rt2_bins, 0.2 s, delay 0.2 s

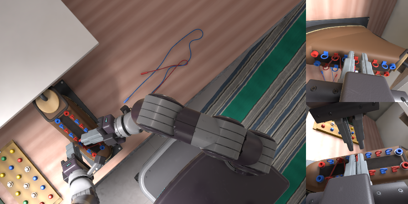R 430 122 1024, 45 81 -38, 71 -7 70, 6. L 440 175 1021, 68 -26 -69, 70 -5 71, 15. Base. Camera 258 -5 2266, 8 -9 -99, -73 -69 0

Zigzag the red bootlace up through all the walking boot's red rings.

0 131 132 126 131 127 131 255 131 125 125 128 128 128 214 128 128 128
